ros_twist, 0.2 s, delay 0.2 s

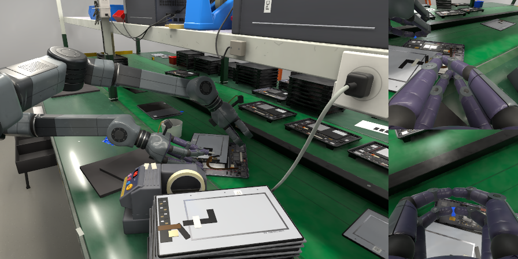R 699 -703 801, 23 -62 -75, -94 -34 0, 0, tips 22 -9 156, 22 7 156, -22 11 157, -22 -11 157. L 505 -565 793, 24 -88 -40, -96 -26 0, 0, tips 22 -20 173, 22 -34 189, -22 -10 187, -22 8 186. Camera -264 -739 1239, 89 22 -39, 24 -97 1

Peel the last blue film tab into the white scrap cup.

right_twist: {linear: {x: -0.002, y: 0.001, z: 0.001}, angular: {x: 0.00, y: 0.00, z: 0.00}}
right_gripper: {position: 0.000}
right_thumb: {thumb_x: 0.000, thumb_y: 0.000, thumb_z: 0.000}
right_index: {index_x: 0.000, index_y: 0.000, index_z: 0.000}
right_middle: {middle_x: 0.000, middle_y: 0.000, middle_z: 0.000}
right_ring: {ring_x: 0.000, ring_y: 0.000, ring_z: 0.000}
left_twist: {linear: {x: 0.000, y: 0.000, z: 0.000}, angular: {x: 0.00, y: 0.00, z: 0.00}}
left_gripper: {position: 0.000}
left_thumb: {thumb_x: 0.000, thumb_y: 0.000, thumb_z: 0.000}
left_index: {index_x: 0.000, index_y: 0.000, index_z: 0.000}
left_middle: {middle_x: 0.000, middle_y: -0.012, middle_z: 0.004}
left_ring: {ring_x: 0.000, ring_y: 0.005, ring_z: -0.005}
